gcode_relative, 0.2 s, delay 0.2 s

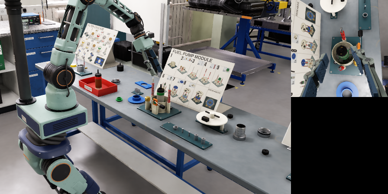R 526 -86 222, 16 -50 -85, -96 -29 0, 59. Base. Camera -539 -1217 725, 61 69 -39, 76 -65 2

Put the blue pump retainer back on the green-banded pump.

G91 G1 X-6.6 Y26.9 Z-2.4 A0.2 B0.2 C8.0 S64.3
